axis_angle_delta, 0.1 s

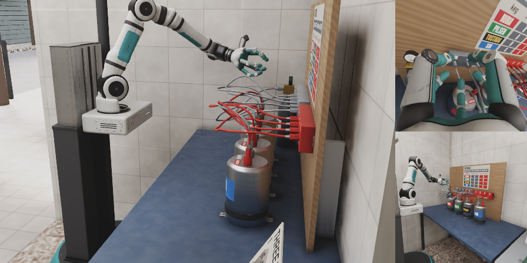R 682 250 418, 93 -31 -19, -36 -74 -56, 54, tips 0 -35 147, 33 -11 147, 20 28 147, -21 28 147, -33 -11 146. Base. Camera 792 -1510 635, -22 93 -29, 97 23 0

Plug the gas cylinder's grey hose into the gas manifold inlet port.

position: -6.2 0.1 1.2; rotation: -0.17 0.30 0.94 4.3; gripper: 5.4; thumb: 0.0 0.0 0.0; index: 0.0 0.0 0.0; middle: 0.0 0.0 0.0; ring: 0.0 0.0 0.0; little: 0.0 0.0 0.0
base: 0.0 0.0 0.0
